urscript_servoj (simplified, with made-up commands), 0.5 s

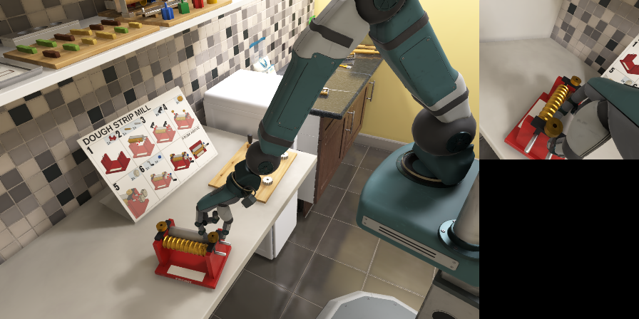R joints -48 29 126 -14 26, 382 403 987, -13 25 -96, 89 46 0, 14, tips 7 28 123, 17 68 126, 7 45 63. Torso joints 722. Base. Camera -51 699 1585, 59 -55 -59, -72 -69 -8
servoj([-0.8418, 0.4997, 2.1915, -0.2468, 0.4561])
rq_move(218)
set_thumb([0.007, 0.028, 0.123])
set_index([0.017, 0.068, 0.126])
set_middle([0.007, 0.045, 0.063])
set_torso([0.722])
set_base([0.000, 0.000, 0.0000])

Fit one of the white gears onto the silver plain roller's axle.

servoj([-0.8408, 0.4718, 2.1953, -0.2234, 0.4552])
rq_move(195)
set_thumb([0.014, 0.021, 0.124])
set_index([0.016, 0.074, 0.125])
set_middle([0.007, 0.044, 0.074])
set_base([0.000, 0.000, 0.0001])
